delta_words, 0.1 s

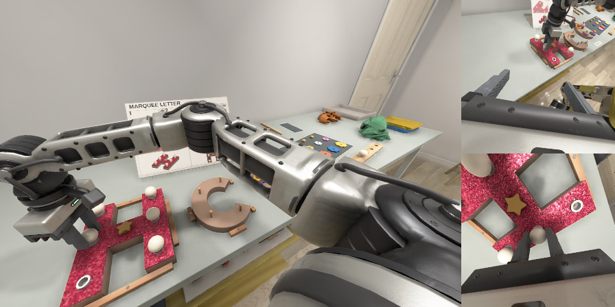R -325 342 202, 0 100 0, 9 0 -100, 31. L -449 184 -95, 23 56 80, 96 0 -28, 110. Base. Head -44 32. Camera 405, 0 52 85, 100 0 0

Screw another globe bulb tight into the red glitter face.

R down 1 cw 26 close 2 B500500500 E499500
